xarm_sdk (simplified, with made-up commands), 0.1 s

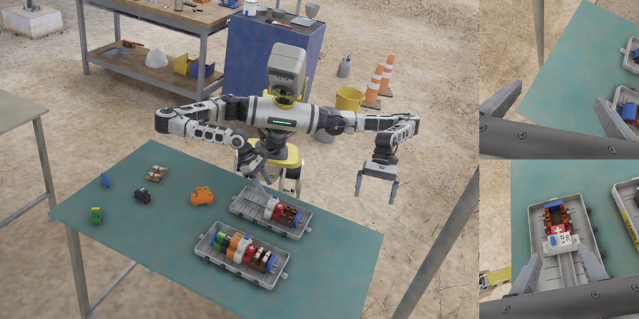R 369 -41 119, 24 60 -76, 92 -38 0, 55. L 431 338 186, 64 -9 -77, -14 -99 0, 110. Base. Camera 1565 -170 1067, -82 1 -58, -7 99 12
right.set_servo_cartesian([368.7, -41.5, 119.4, -179.7, -40.1, 67.2])
right.set_gripper_position(427)
left.set_servo_cartesian([431.0, 337.7, 186.3, 180.0, -40.0, -7.8])
left.set_gripper_position(850)
base.move(0.0, 0.0, 0.0)

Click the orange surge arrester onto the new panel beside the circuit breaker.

right.set_servo_cartesian([368.8, -41.5, 119.3, -179.7, -40.2, 67.1])
left.set_servo_cartesian([431.0, 337.9, 186.5, 180.0, -39.9, -7.8])
base.move(0.0, 0.0, -2.0)
